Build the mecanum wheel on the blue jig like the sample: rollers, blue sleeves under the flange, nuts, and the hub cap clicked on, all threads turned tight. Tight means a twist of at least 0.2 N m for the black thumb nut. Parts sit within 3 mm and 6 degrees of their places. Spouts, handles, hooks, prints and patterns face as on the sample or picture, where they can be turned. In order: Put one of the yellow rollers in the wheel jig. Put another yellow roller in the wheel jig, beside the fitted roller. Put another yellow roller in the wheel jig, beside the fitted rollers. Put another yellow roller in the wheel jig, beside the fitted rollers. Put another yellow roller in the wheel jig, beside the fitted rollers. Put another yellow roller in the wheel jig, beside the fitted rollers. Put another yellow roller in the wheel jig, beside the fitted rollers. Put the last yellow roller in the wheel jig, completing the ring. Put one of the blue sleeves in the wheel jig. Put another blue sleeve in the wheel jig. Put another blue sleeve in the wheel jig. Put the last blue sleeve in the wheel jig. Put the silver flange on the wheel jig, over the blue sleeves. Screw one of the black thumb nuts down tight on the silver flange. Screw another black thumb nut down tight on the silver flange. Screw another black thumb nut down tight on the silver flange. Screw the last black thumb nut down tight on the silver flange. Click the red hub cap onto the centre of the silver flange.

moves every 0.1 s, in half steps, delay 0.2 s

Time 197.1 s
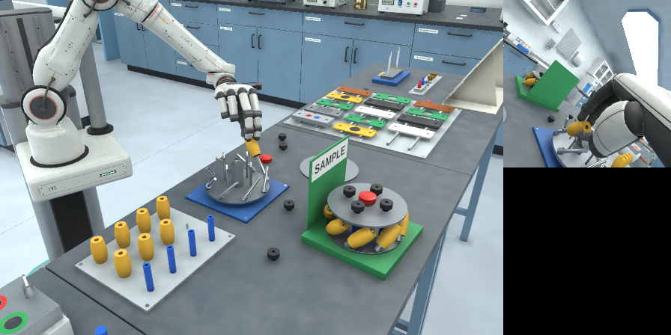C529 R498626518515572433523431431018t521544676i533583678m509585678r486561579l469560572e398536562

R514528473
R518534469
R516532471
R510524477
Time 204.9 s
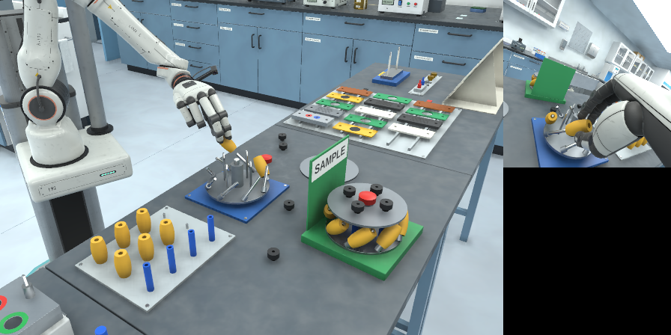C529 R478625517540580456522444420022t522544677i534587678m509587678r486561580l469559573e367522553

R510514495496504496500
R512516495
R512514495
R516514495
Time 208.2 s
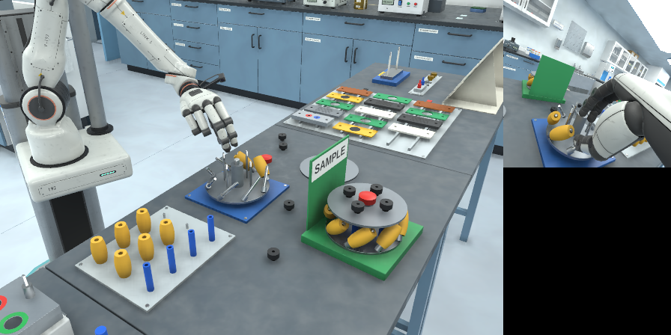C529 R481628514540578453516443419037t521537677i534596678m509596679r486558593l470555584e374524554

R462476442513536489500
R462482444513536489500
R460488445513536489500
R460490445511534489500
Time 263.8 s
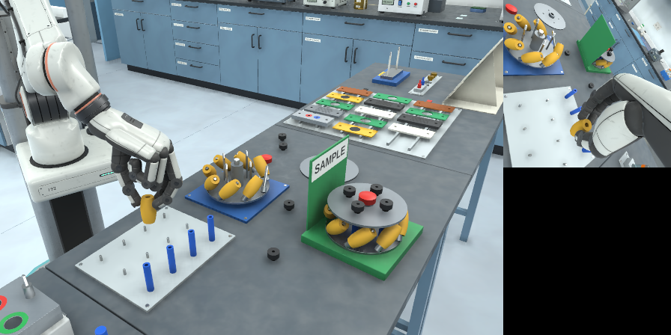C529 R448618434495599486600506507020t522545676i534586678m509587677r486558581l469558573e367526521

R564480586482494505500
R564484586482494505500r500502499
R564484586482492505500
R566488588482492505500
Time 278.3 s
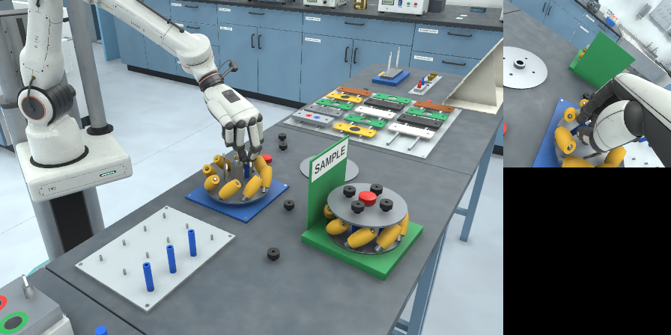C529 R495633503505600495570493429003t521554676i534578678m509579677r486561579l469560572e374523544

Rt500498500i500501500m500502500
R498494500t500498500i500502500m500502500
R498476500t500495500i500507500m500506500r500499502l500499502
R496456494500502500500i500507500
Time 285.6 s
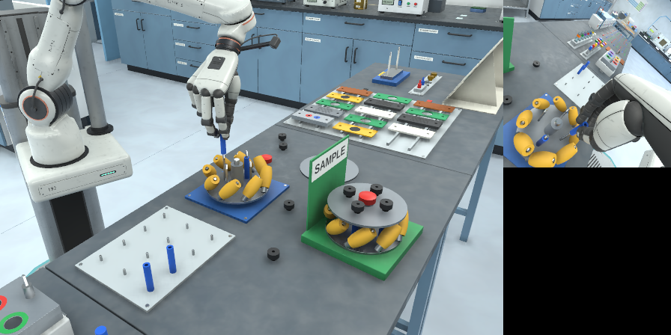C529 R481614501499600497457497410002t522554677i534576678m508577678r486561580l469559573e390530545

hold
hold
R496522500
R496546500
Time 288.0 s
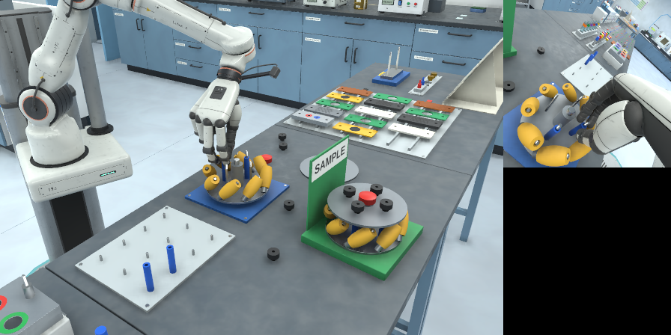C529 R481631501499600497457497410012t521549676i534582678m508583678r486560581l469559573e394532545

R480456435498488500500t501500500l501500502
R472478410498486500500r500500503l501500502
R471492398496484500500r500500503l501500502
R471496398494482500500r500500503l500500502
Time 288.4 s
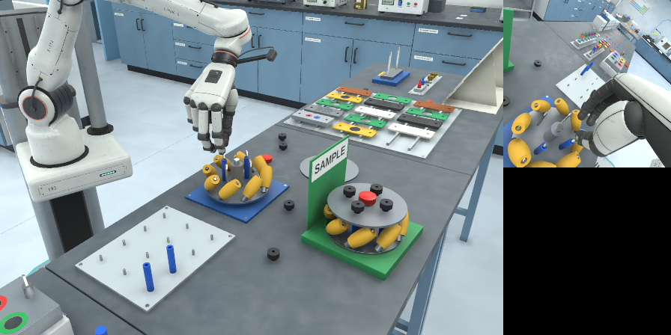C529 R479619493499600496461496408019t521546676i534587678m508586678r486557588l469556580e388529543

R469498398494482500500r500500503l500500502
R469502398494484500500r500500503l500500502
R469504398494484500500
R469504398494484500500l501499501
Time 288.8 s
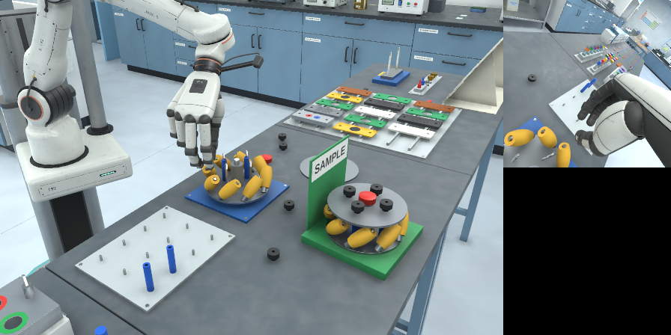C529 R472619471499600494474494404019t521547676i534587678m508586678r486557592l469556582e382527539

R469506398494482498500l501499501
R469508398492482499500
R469510398492484499500
R469514400494484500500
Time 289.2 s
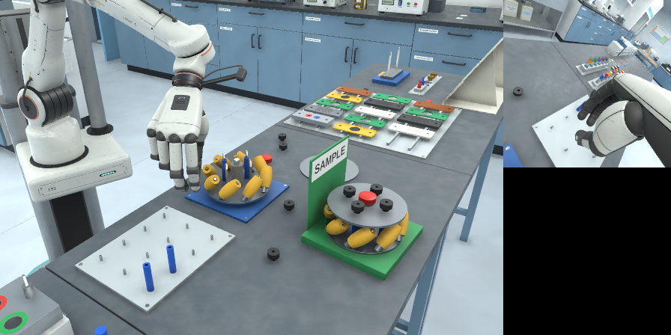C529 R466620448499600492486492401019t521547676i534587678m508586678r486557594l470556584e379526533

R472520406494484500500
R474526416494486498500
R482532445494492498500
R493534478496496498500
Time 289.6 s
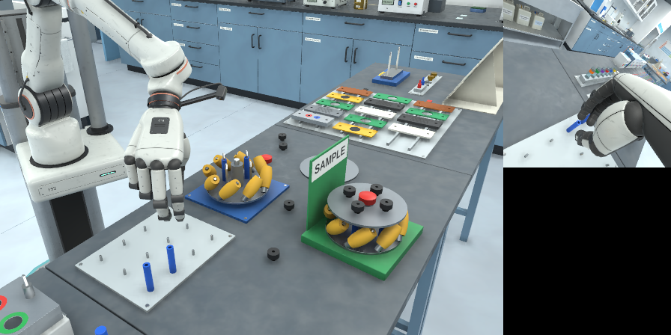C529 R460623426499599489499489401019t521547676i534587678m508586678r486557594l470555585e378528527

R498522498
R498508500
hold
hold
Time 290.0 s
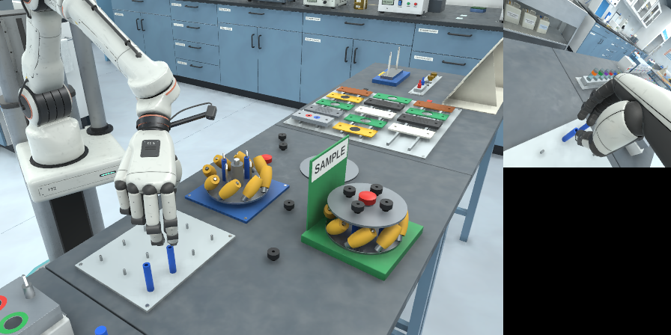C529 R457630419500599487504487401019t521547676i534587678m508586678r486557594l470555585e380529523

hold
R498498502
hold
R498498502
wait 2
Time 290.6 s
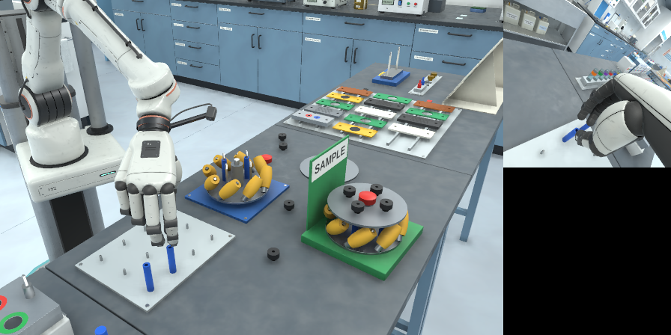C529 R458630419500599486503486401019t521547676i534587678m508586678r486557594l470555585e380529523

R498518500
R498536500
R498542502
R498532502
R498516502
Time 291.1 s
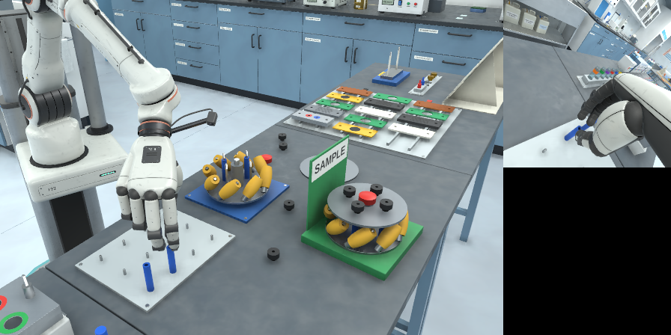C529 R458634419500599486503486401019t521547676i534587678m508586678r486557594l470555585e381530522

R498504500
hold
hold
Rt500504500i499495500m500495500
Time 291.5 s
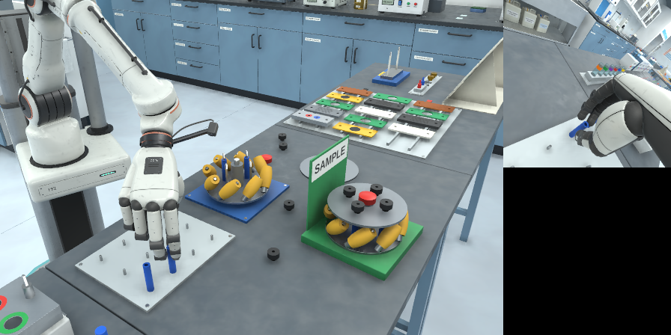C529 R458639419500599486503486401019t521547676i534587678m508586678r486557594l470555585e382531521

hold
Rt500504500i500494500m500495500
Rt500504500i500495500m500495500
Rt500504500i500495500m500495500
Rt500504500i500494500m500495500
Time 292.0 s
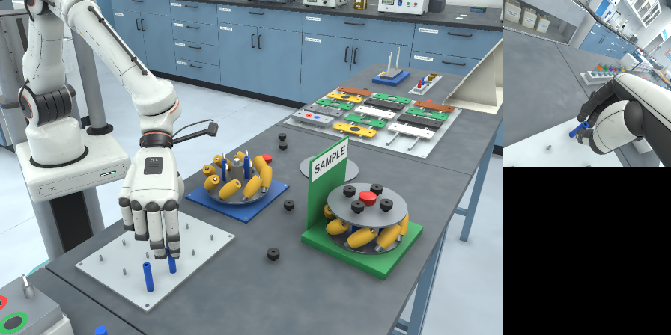C529 R458639419500599486503486401010t522550676i534582678m508581678r486557594l470555585e382531521

Rt500501499i500498499m500499499
Rt500505498i499498498m500498498r500500498l500500499
Rt501509497i499497498m500497498r500500496l501500496
Rt501510497m500496498r500500496
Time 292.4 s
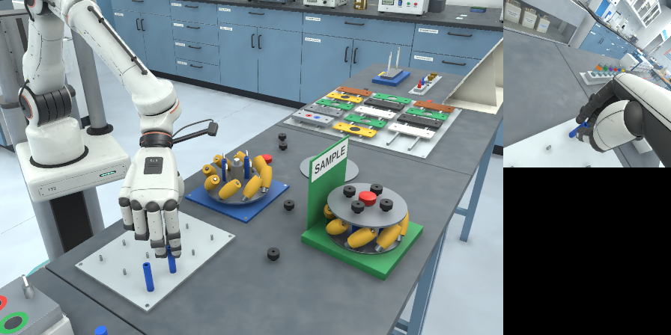C529 R458639419500599486503486401004t521552677i534577679m509577679r486557594l470555585e382531521

R498486502i499496499r500500496l501501496
R498464502r500500496l501501496
R501444510500498500500r500500496
R506436528500494500500r500501496l500501497
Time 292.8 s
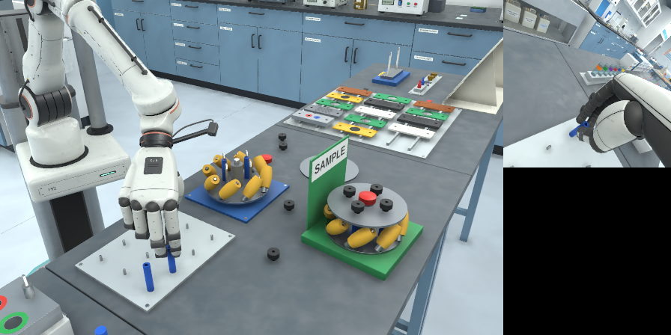C529 R458638419500599486503486401002t522554676i534577678m509577678r486557589l470556580e382531521

R518440553500488500500r500501496l500501497
R525454578502482500500
R530464592502478500500r499501497l500501497
R533466596502476502500
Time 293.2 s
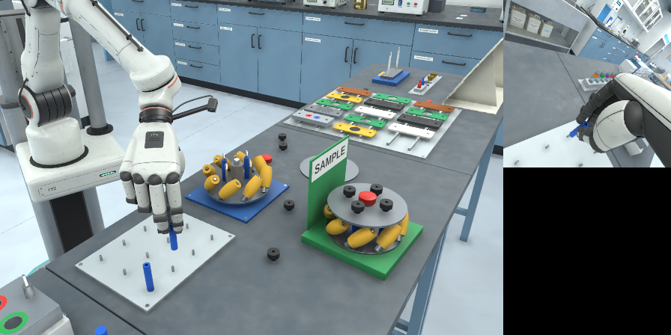C529 R460626425501599486508486401002t521554676i534577678m509577678r487557584l470557576e377527527

R533468596504476502500r499502498l500501498
R531468596504476500500
R531466596504476500500
R532466594504478500500r500502499l500501500
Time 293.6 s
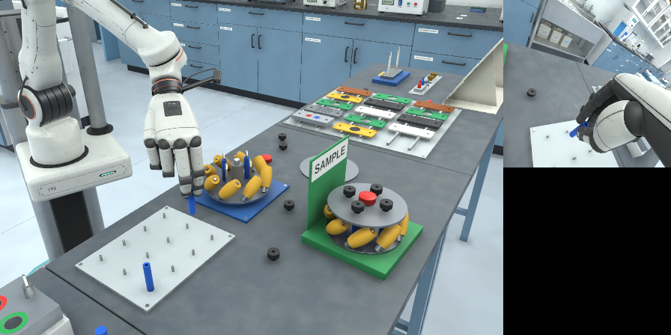C529 R468618445502599487525487404002t521554676i534577678m509577678r486558581l469559573e370523536

R533466596504478500500
R533468596504476502500
R532470594504476502500
R530470590504478500500
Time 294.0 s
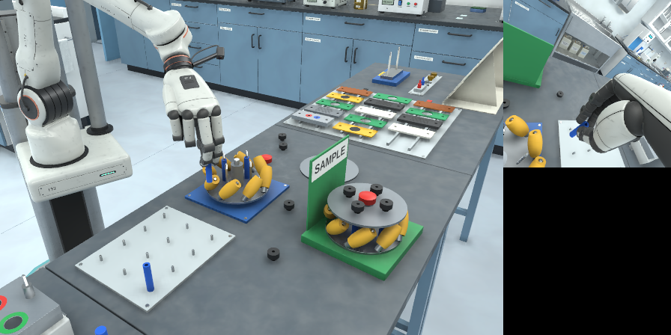C529 R475611466505599488541487410002t521554676i534577678m509577678r486561580l469560572e364521542

R523488571504482500500
R511514537
R503526512504496500500
R500516502
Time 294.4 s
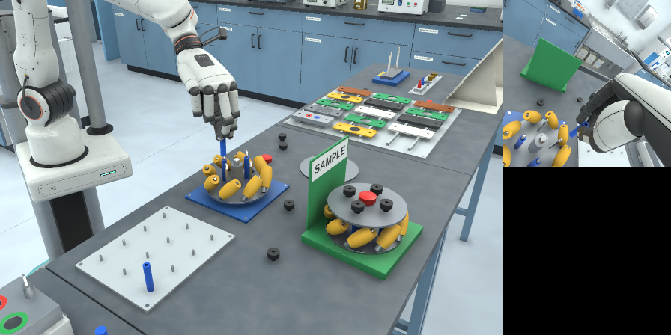C529 R482606484505599490555489417002t521554676i534577678m509577678r486561580l469560572e360521546

hold
hold
hold
R496508500498500498500
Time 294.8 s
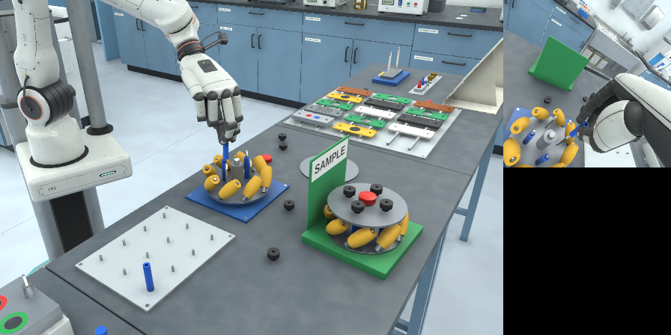C529 R483610486505599491556490418002t521554676i534577678m509577678r486561580l469560572e361521545

R494518500498500496500
R496522500
R498518500
R496516500
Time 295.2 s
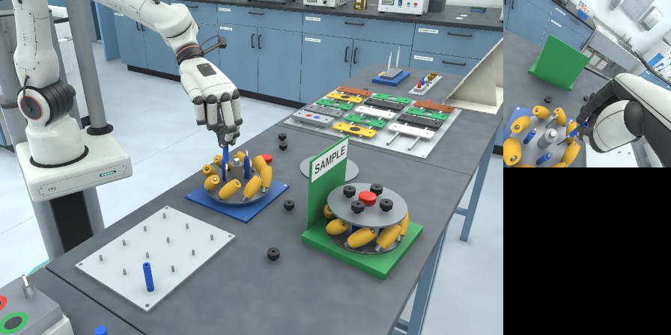C529 R483612486507599491556488418002t521554676i534577678m509577678r486561580l469560572e361521546

R496512500
R498506500498500498500
R498502500
hold
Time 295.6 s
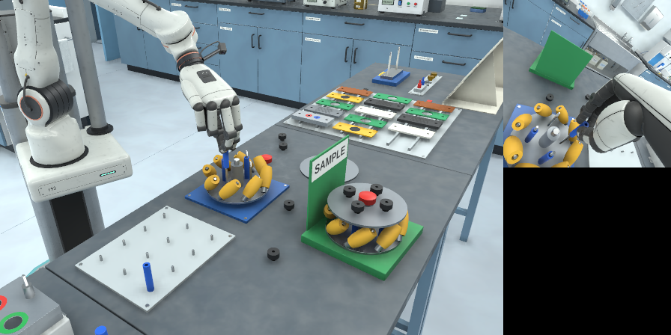C529 R483616486507599490556488418002t521554676i534577678m509577678r486561580l469560572e362521545

hold
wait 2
R496498498
hold
hold
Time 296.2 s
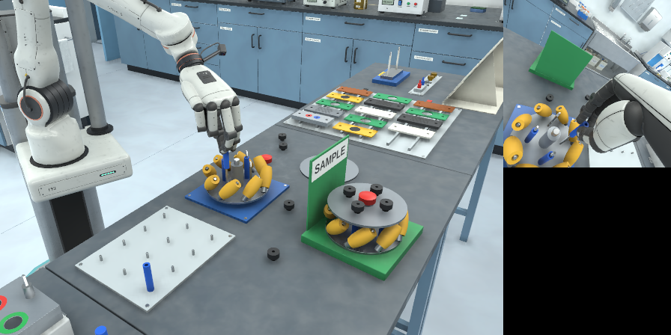C529 R483616486508599490556487418002t521554676i534577678m509577678r486561580l469560572e362521545

hold
R498520500
R498544500
R498560498
R498562498
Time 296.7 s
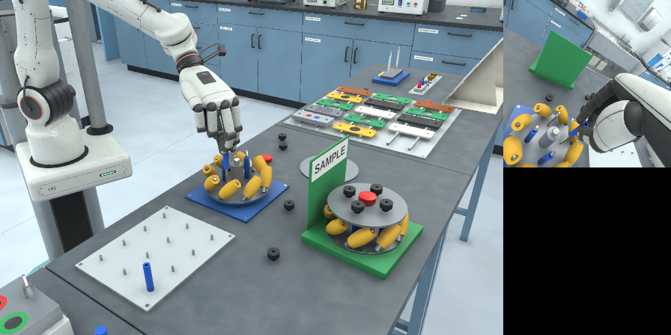C529 R483618486508599490556487418002t521554676i534577678m509577678r486561580l469560572e362521545

R496554500
R496540500
R498520500
hold
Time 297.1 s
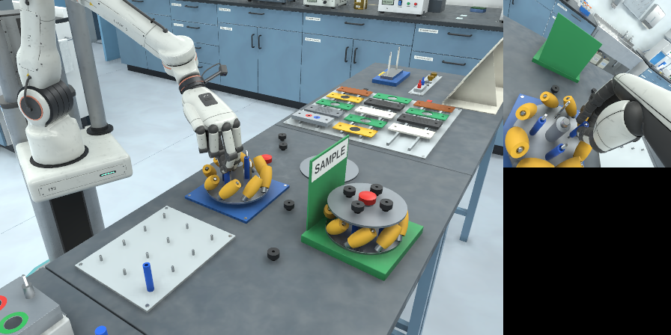C529 R483631486507599490556487418002t521554676i534577678m509577678r486561580l469560572e368522543

hold
hold
Rt501504499i499498499m500498499
R498496500t500499500i500499500m500499500
Ri500501500m500501500
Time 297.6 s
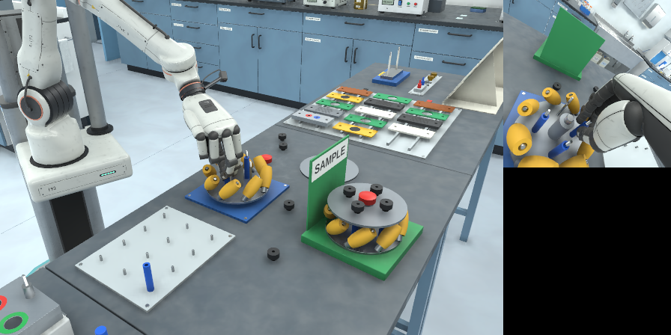C529 R483634486508599490556487418002t521554676i534577678m509577678r486561580l469560572e369522543

Rt500499500i500502500m500502500
Rt500499500i500503500m500503500
R496494500t500497500i500503500m500503500
R496478500t500494500i500507500m500507500r500499502l501497503
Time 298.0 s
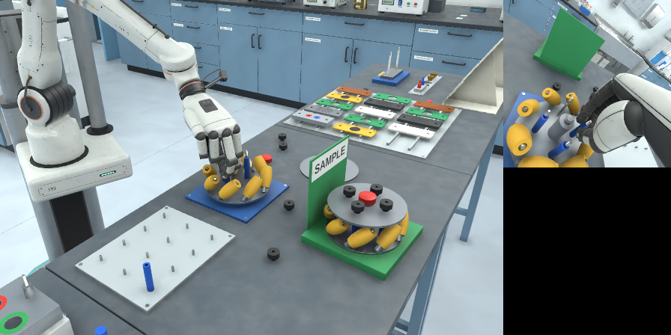C529 R483633486508599490556487418006t521552676i534579678m509579678r486561580l469560572e369522543

R496460494t500496500r500497509l500498504
R488452471502500504500r500499507l501497508
R476454443504502506500r500499503l500499505
R466468418507502508500r500500503
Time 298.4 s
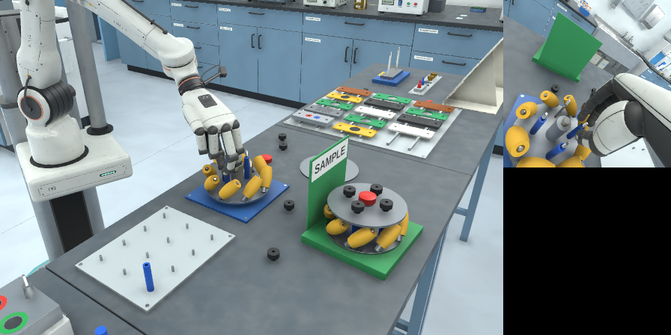C529 R482629486508599490556487418017t521547676i534586678m509586678r486559584l469558575e367522544

R462480406507502508500l501500502
R459490403507500508500r500500503l501500502
R457492403504498506500r500500503l501500502
R457494399504498506500l500500502
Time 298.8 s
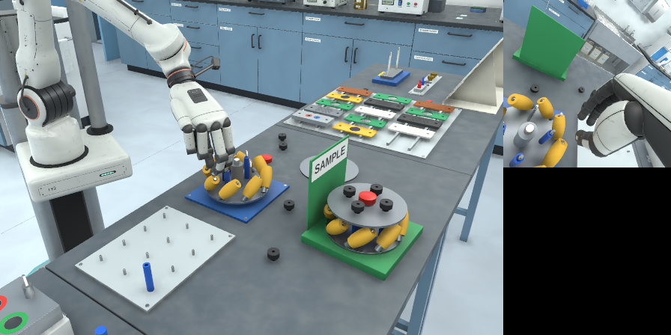C529 R476622470502600494555494417019t521547676i534587678m509587678r486558589l469556581e365522541

R457496401504498504500r500499502l500500502
R457498403502496502500r500499502l501499502
R457498403502494502500
R457500403502494500500
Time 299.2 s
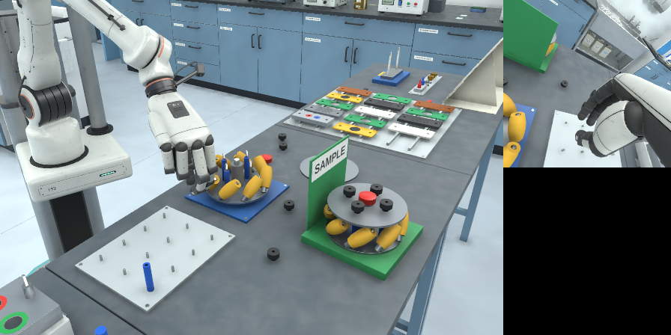C529 R467621449498600500557501418019t521547676i534587678m509587678r486558592l469556584e368523534

R457502403500494498500
R455504403498492498500
R456508407498492498500
R458514411496492496500
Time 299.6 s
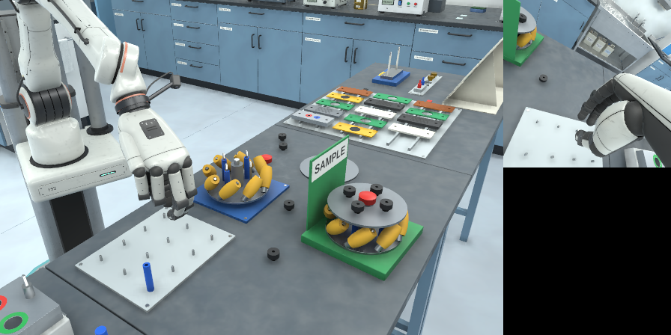C529 R458622427498600502561503421019t521547676i534587678m509587678r486557594l470555585e371526525

R463520422496492496500
R475528452
R491532483498498498500
R498522500
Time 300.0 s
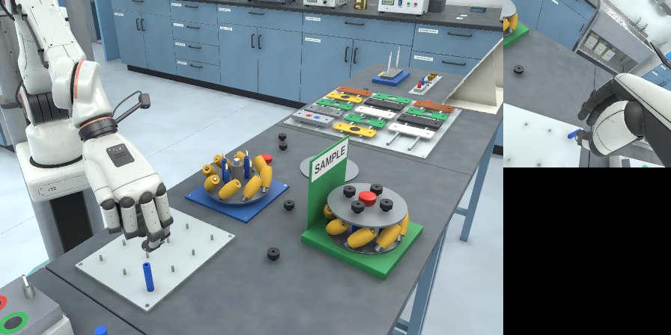C529 R449625408500600501566501425019t521547676i534587678m509587678r486557594l470555585e372530513

hold
hold
hold
hold
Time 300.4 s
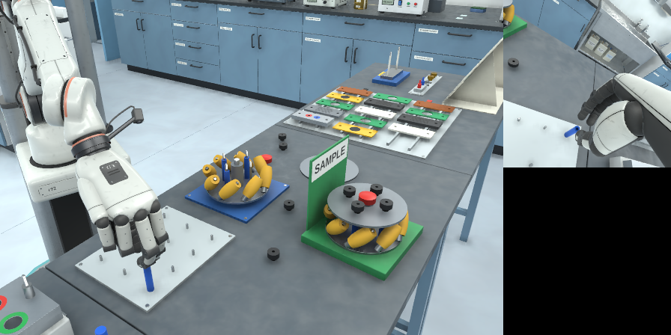C529 R448630405500600501567500425019t521547676i534587678m509587678r486557594l470555585e372532511

hold
R500498502
hold
hold
hold
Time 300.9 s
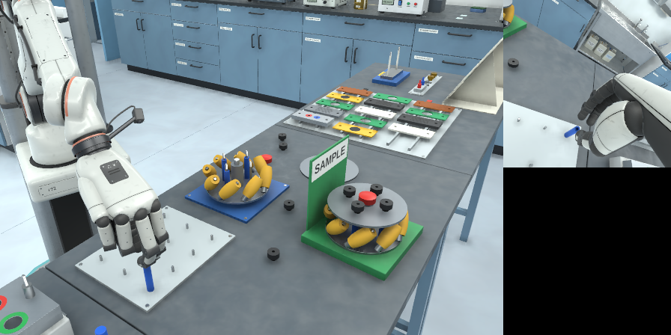C529 R448630406500600500567500425019t521547676i534587678m509587678r486557594l470555585e372532511

R498516502
R500534502
R500542502
R498534500
R496520502
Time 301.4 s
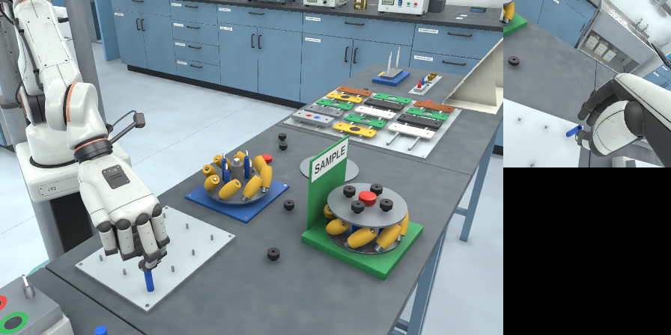C529 R448634406500600500567500425019t521547676i534587678m509587678r486557594l470555585e373532510

hold
hold
hold
Rt500502500i500497500m500497500
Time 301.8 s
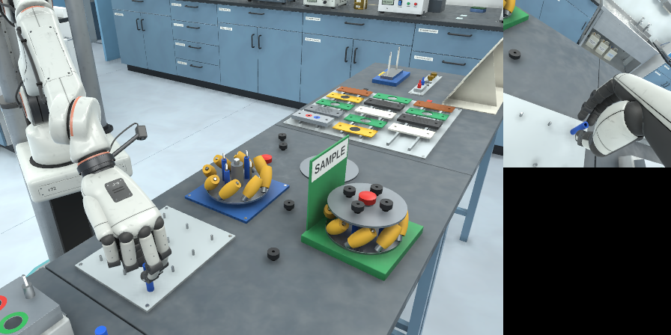C529 R448639406500600500567500425019t521547676i534587678m509587678r486557594l470555585e374533509

Rt500504500i500495500m500495500
Ri500495500m500495500
Rt500504500i500494500m500495500
Rt500503500i500494500m500495500
